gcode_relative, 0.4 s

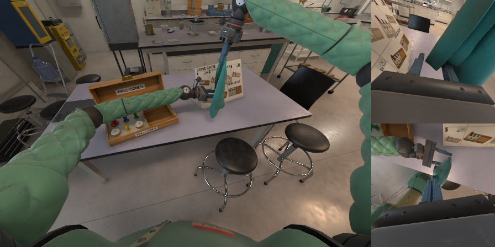R 801 -185 402, -5 20 -98, 64 -74 -19, 2. L 838 -197 176, 22 -96 -17, -98 -22 0, 44. Base. Head 0 46. Camera 146 -2 623, 69 0 -72, 0 -100 0

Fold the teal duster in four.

T1 G91 G1 X-0.1 Y0.4 Z0.1 A0.0 B0.0 C0.0 S0.3
T2 G91 G1 X0.2 Y-0.3 Z0.0
